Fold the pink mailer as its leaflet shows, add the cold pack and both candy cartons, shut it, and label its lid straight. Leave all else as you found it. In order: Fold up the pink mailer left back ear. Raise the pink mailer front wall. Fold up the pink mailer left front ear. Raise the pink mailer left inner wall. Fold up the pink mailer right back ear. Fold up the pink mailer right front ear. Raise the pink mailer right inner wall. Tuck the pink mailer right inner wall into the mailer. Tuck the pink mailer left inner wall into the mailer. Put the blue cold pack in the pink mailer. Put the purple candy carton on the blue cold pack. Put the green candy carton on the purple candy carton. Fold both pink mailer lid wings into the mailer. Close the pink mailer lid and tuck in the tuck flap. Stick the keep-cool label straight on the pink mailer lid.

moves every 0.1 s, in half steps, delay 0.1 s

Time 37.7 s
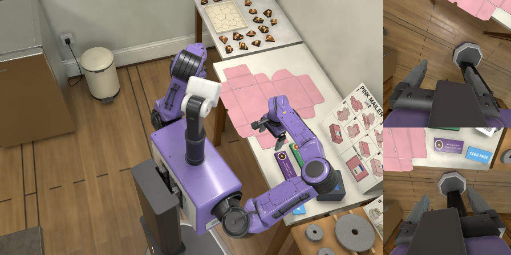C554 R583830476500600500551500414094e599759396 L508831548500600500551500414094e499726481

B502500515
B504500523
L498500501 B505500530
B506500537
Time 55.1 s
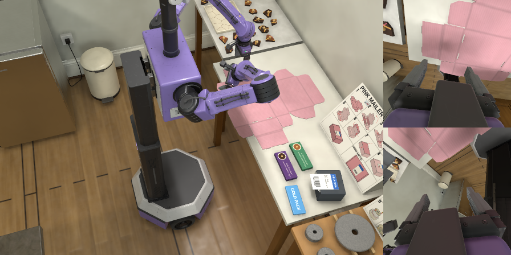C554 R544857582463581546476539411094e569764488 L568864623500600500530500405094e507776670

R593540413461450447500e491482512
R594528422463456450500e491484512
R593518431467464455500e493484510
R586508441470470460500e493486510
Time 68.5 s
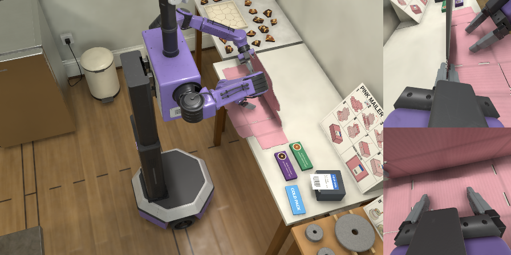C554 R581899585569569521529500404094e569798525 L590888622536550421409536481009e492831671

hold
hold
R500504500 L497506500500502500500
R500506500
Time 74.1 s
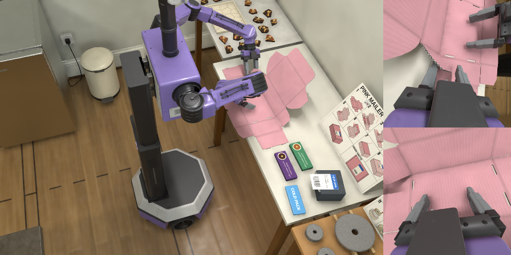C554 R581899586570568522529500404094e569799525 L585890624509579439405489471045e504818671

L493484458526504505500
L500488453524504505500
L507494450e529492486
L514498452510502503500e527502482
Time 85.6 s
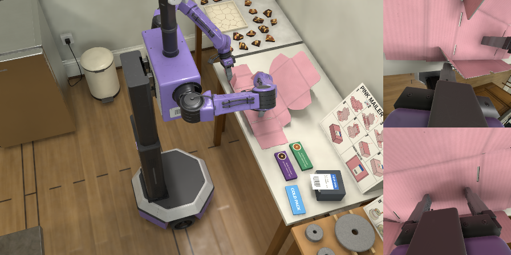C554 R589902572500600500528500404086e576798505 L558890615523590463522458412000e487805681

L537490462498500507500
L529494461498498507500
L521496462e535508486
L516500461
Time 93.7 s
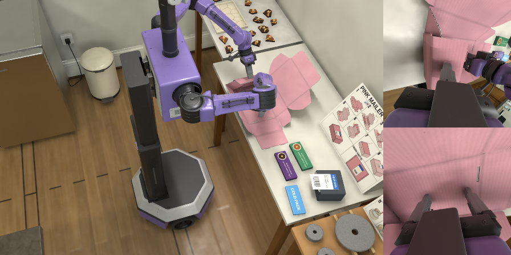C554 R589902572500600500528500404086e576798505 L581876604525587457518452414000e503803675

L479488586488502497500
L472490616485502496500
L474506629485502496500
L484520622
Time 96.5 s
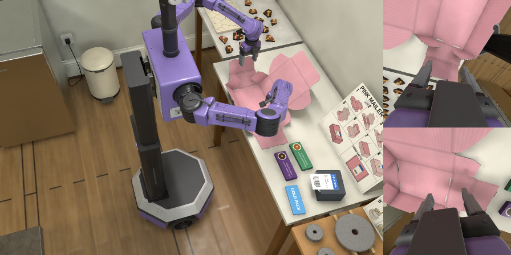C554 R604877553500596528566521428070e572789469 L577861616497600496409496459071e511796671

R554520472525416466500e481568452 L528564407505522496500e568536437
R553520471525414466500e480556460 L529576401
R553520471525414466500e482556473 L525590406
R551520472525416466500 L522602419
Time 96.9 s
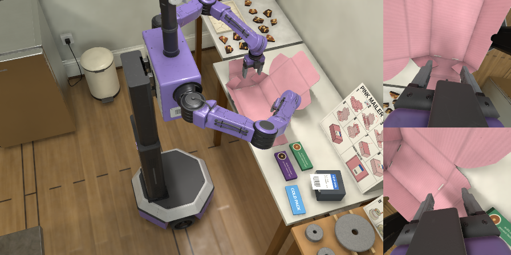C554 R613880548500591541594513470070e570798461 L581871601499600500404499472071e522801661

R546522475524420469500 L517614440
R541530482521428472500 L511624457e522568449
R532538499518442477500 L505620476e508566464
R521548514512458483500 L503606488e501562472
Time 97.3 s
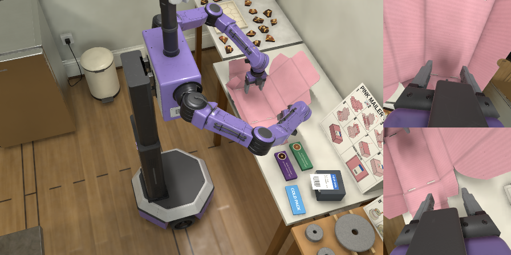C554 R621884544493585553598497518070e568809461 L584891591498600500404498472071e529812649

R512554529 L502580496
R505554534 L500556500
R502544529500498497500 L498538501
R500530520 L498526501
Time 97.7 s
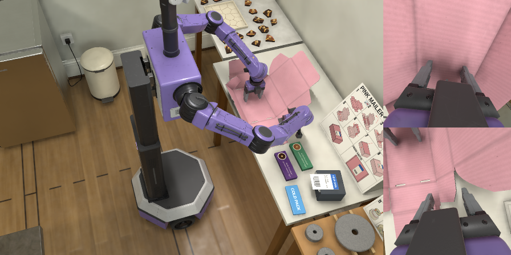C554 R623892549491583555596492528070e569814466 L585901590499600500404499472070e530818646

R500518510 L498524501500500500500
L498524501
hold
hold
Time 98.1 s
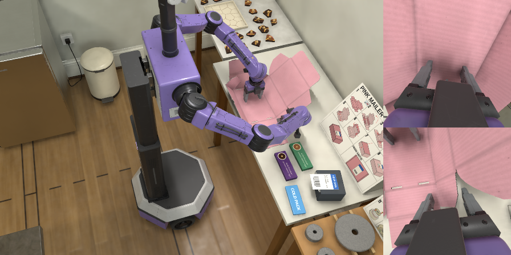C554 R622895550492583554596491528070e570816469 L584902590500600500404500472071e530818646

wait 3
R507504502
R508504501
hold
hold
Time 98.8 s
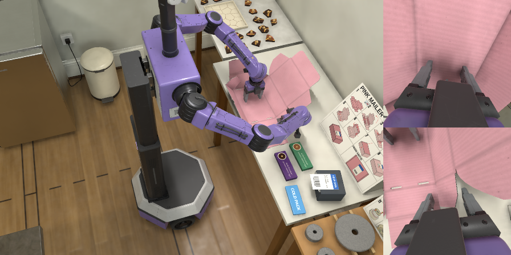C554 R623895550492584554596491527070e570816469 L584902590500600500404500472071e530818646

hold
R485504494500500503500
R466504485498500504500
R452496479495500506500
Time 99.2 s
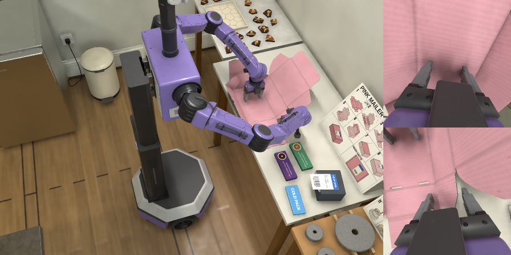C554 R621895550492584554596492528070e570816469 L584902590500600500404500472071e530818646

R447484479492500509500
R441478484488500511500
R440476493488500511500
R446474505488500511500e497478482
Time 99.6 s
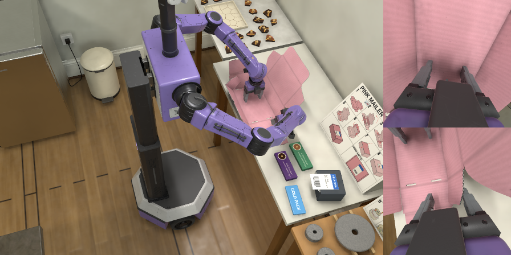C554 R612892547489586551596497527070e568812463 L584902590500600500404500472071e530818646

R456474518490498510500
R464474529488498511500
R471476539491498512500
R476482545490498510500
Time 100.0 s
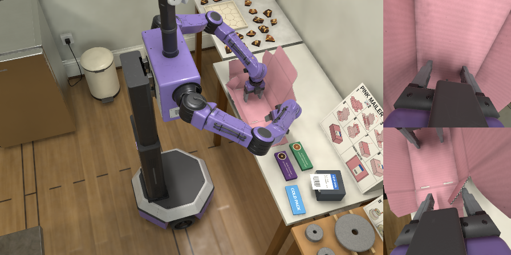C554 R605888549484588545596504527070e568808461 L584902590500600500404500472071e530818646

R481488549493498508500
R487496547
R492504546498500504500
R498506544
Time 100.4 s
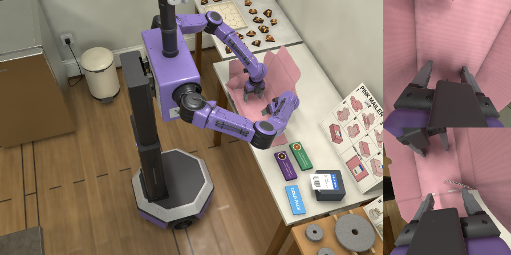C554 R601886556481589541596508527070e571806466 L584902590500600500404500472071e530818646

R503508538
R505508526
R504506509
R505500484
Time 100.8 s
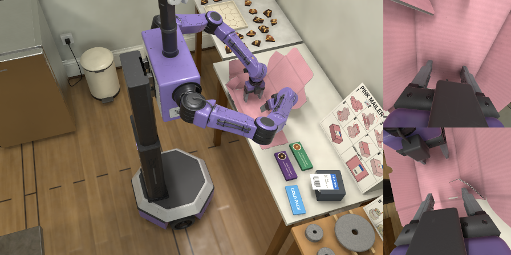C554 R601886561480589541596509527070e573807471 L584902590500600500404500472071e530818646

R507496460e486498461
R516500441503500498500e480506450
R524510435508500494500e477510445
R538524437511500492500e476514451
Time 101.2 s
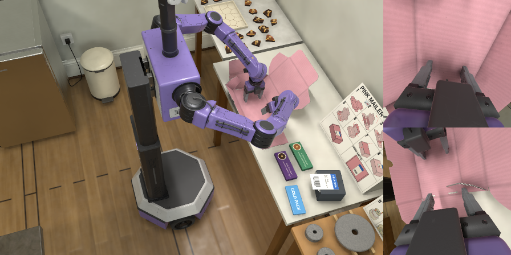C554 R602886555481589542596508527070e571807467 L584902590500600500404500472071e530818646

R544528442512502489460e479514458
R536504431502512493460e476496451
R519474416491528502460e467474435
R488458407486550515460
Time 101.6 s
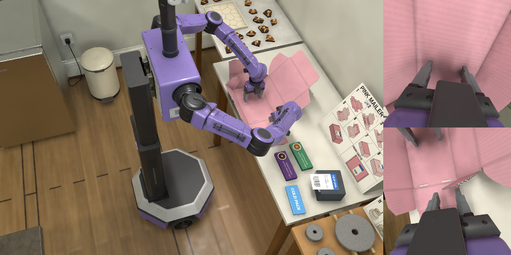C554 R607888545486587547597502525030e568809460 L584902590500600500404500472071e530818646

R458464414488568524500
R429484425492584533500
R412498436496596538500
R401510447500600540500
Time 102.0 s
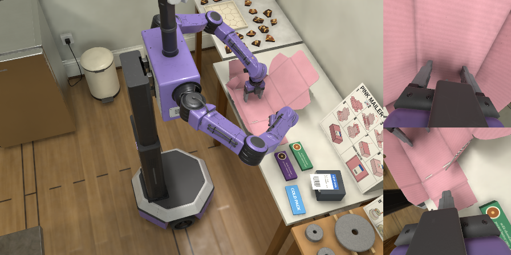C554 R598882529494589545597517480000e556801442 L584902590500600500404500472071e530817646

R396518458500600540500
R395528473502594536500e427506445
R393540487501586534500
R394552505501578532500
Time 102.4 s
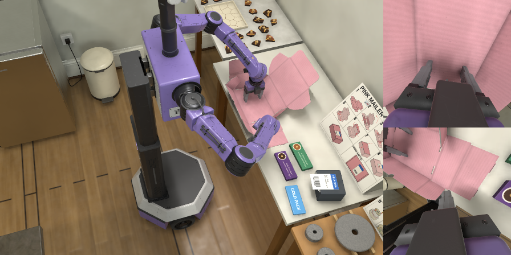C554 R583885524501588547572532438000e547800434 L584902590500600500404500472071e530817646

R400556517500568527500
R429542518502548519500
R461524511
R491508504
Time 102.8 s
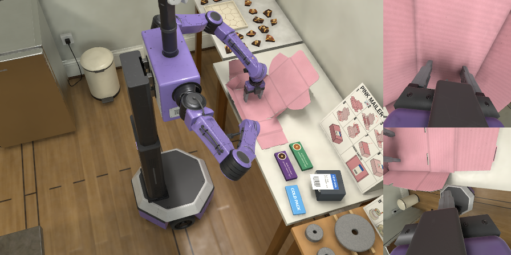C554 R568893526506588547541540418000e542802431 L584902590500600500404500472071e530818646

hold
hold
R496516521498506504500
R487526540499510506500
R497524550499512506500
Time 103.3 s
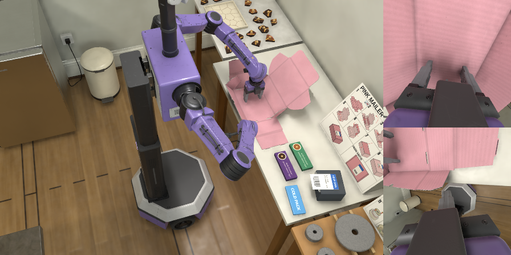C554 R566894527506588546537541417000e545804433 L584902590500600500404500472071e530818646

R516512545499508506500
R541494532
R556480521498500507500
R562472519499500508500
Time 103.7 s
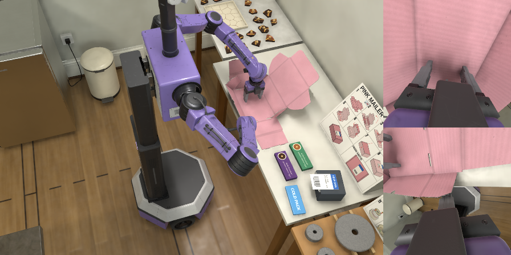C554 R568895534506589546533542415000e551804438 L584902590500600500404500472071e530818646

R565472524497500510500e530492527
R558472534497500510500
R547472543496500511500
R534472552498500511500
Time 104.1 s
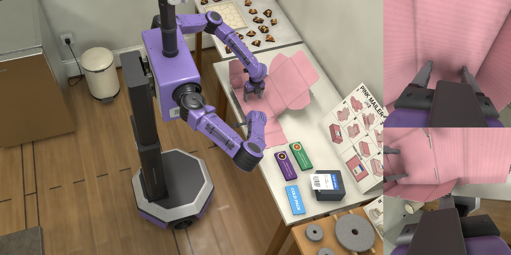C554 R576891537501590544531542415000e555803441 L584902590500600500404500472071e530818646

R523478558498500511500
R511486559499500508500
R502492556498500507500
R495496551
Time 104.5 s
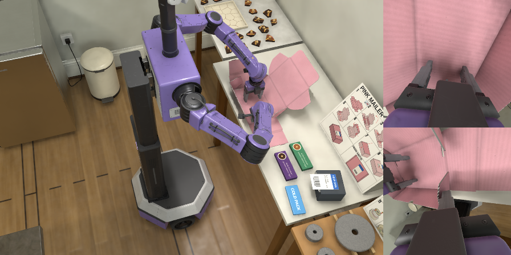C554 R580887545496590543528542414000e562802449 L584902590500600500404500472071e530818646

R489500546500500503500
R489504536
R492506523
R502504503
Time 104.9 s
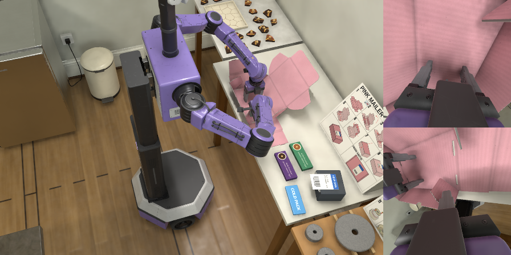C554 R579887553495591542528542414000e566802455 L584902590500600500404500472071e530818646

R511502484e490504483
R517502462502500499500e478506467
R518504447500500497500
R511512434502500493500
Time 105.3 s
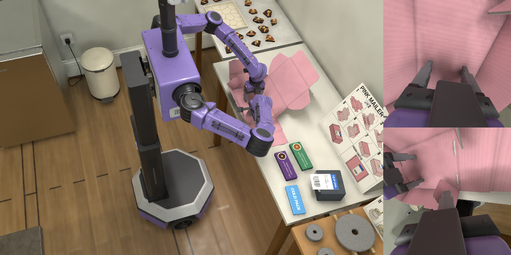C554 R579887552495590543528542414000e565802454 L584902590500600500404500472071e530818646

R503518428501500492500
R511520424494500492500
R530516420484502492500
R559508419471502494500
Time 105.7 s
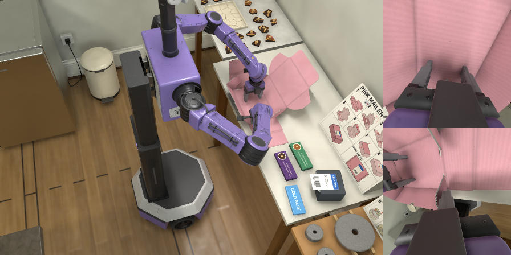C554 R580889539499591542530541414000e558801444 L584902590500600500404500472071e530818646

R580502413460504497500e503482500
R591496407456504501500e514484515
R590494400454504502500e515486516
R583492401458502504500
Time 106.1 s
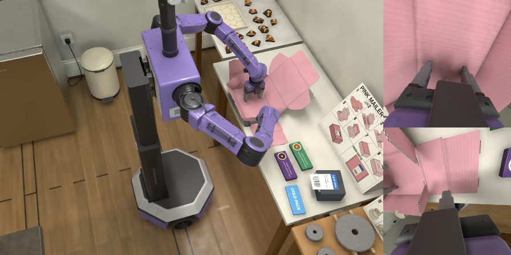C554 R590889526502596526529525408000e558799444 L584902590500600500404500472071e530818646

R572494406462502503500
R555496427471502504500
R539498449480500503500
R524500472488500501500
